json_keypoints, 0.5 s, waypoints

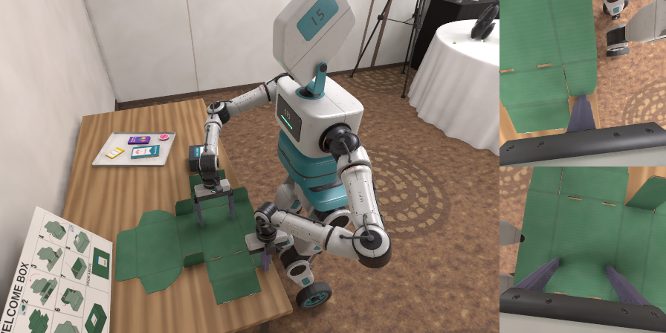R 448 62 17, 0 19 -98, 100 -1 0, 115. L 335 320 13, 1 7 -100, -100 0 -1, 0. Base. Camera 559 839 953, -23 -73 -65, -95 31 0
{"right": {"points": [448.2, 38.7, 134.4, 381.0, 62.1, 16.7, 515.7, 61.3, 16.7]}, "left": {"points": [333.4, 311.7, 132.5, 324.7, 319.8, 12.7, 344.7, 319.8, 12.9]}, "base": [0.0, 0.0, 0.000]}

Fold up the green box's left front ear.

{"right": {"points": [450.1, 38.8, 133.7, 382.6, 61.8, 16.0, 517.5, 61.8, 15.9]}, "left": {"points": [334.7, 310.3, 134.2, 325.1, 317.7, 14.4, 345.1, 317.7, 14.5]}}
